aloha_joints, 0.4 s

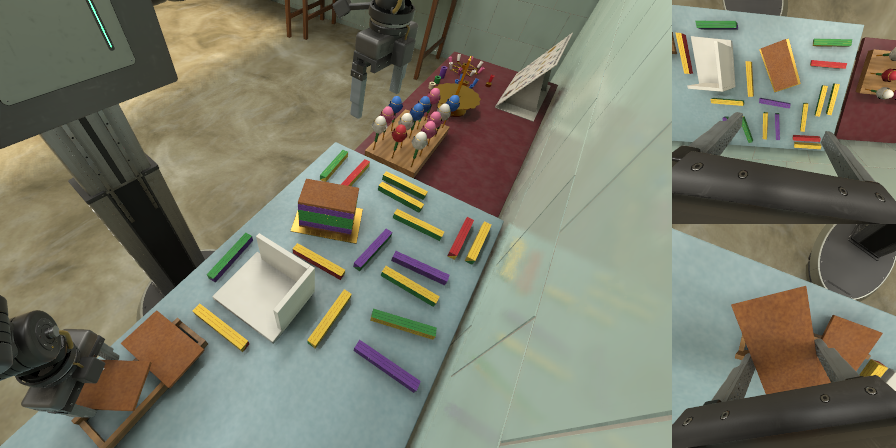R joints 84 37 -120 108 -59 -15 118, 441 -275 86, 1 0 -100, -65 76 -1, 81. L joints 132 42 -129 102 -75 27 143, 513 370 412, 0 0 -100, 0 100 0, 110. Torso joints 918. Base. Camera 818 -109 741, -38 48 -79, 74 67 5
[2.299, 0.729, -2.257, 1.773, -1.312, 0.479, 2.494, 1.00, 1.463, 0.645, -2.100, 1.885, -1.022, -0.263, 2.053, 0.74, 0.918, 0.000, 0.000, 0.000]

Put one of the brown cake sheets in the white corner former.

[2.299, 0.730, -2.257, 1.774, -1.312, 0.478, 2.494, 1.00, 1.573, 0.596, -2.165, 2.006, -1.021, -0.237, 1.434, 0.71, 0.919, 0.000, 0.000, 0.000]
